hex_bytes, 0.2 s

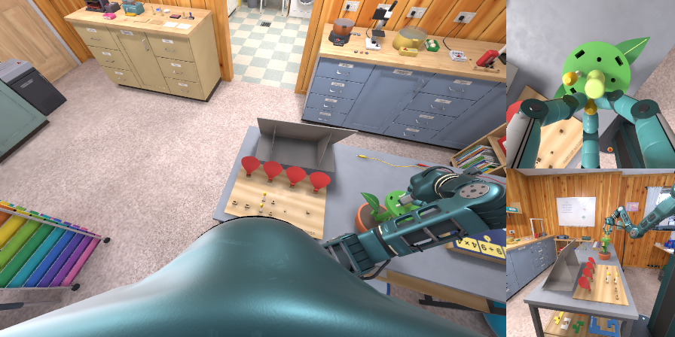R 480 524 217, 22 97 13, -17 17 -97, 11, tips 0 -13 152, 12 7 153, -12 7 152. Base. Camera 819, 0 85 53, 100 0 0

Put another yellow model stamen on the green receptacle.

8008008007FA7E4803E918007E780680C8148057F4813805800800800
